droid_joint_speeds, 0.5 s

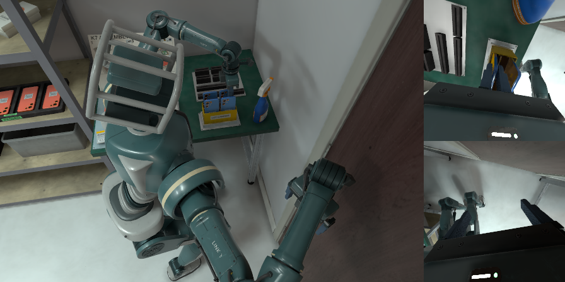R joints 39 108 -14 120 -64 104 -155, 277 -419 994, 0 0 -100, 0 -100 0, 110. L joints 112 40 -110 105 -75 81 36, 446 168 872, 0 0 -100, -41 -91 0, 11. Torso joints 261. Base. Camera -73 -538 1739, 30 50 -81, 84 -54 -3

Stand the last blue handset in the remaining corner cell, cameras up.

[0.00, 0.00, 0.00, 0.00, 0.00, 0.00, 0.00, 0.00, 0.00, 0.00, 0.00, 0.00, 0.00, 0.00, 0.00, 0.76, 0.000, 0.000, 0.000, 0.000]
